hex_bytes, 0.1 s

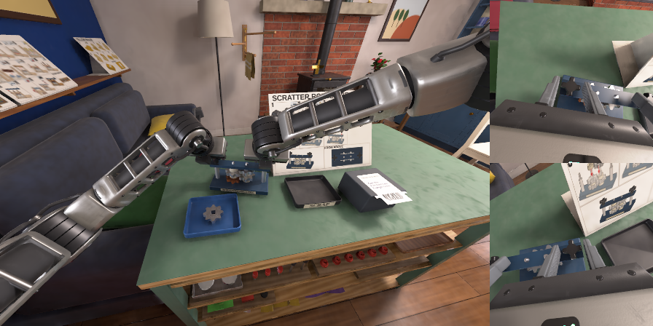R 64 300 423, 9 74 66, 99 0 -13, 45. L -98 300 444, 10 74 66, 99 -1 -14, 44. Base. Head -1 36. Camera 415, 0 60 80, 100 0 0

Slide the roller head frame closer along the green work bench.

8008008008008008008C08008008008008008008C07FB8007FF800800
